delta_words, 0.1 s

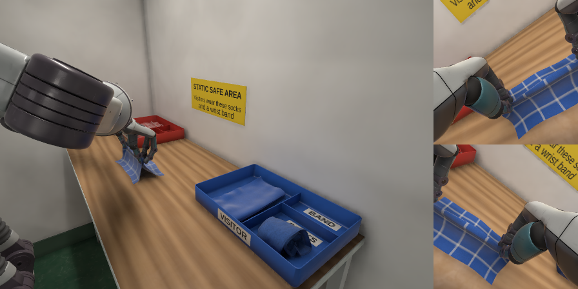R -289 391 861, -2 100 -2, 76 3 65, 0, tips 21 46 154, 31 60 154, 5 59 154. L -410 391 1019, -2 100 -2, -81 -3 -58, 0, tips 21 -46 154, 30 -62 155, 5 -58 153. Base. Camera 477, 0 36 93, 100 -1 0

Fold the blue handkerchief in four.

R right 2 up 16 away 1 tipnear 1 cw 1 tipleft 1 open 1t504534486i497479490m501491495 L right 2 up 16 away 2 tipnear 1 cw 1 tipleft 1t504465484i498522490m501507496 B500500500
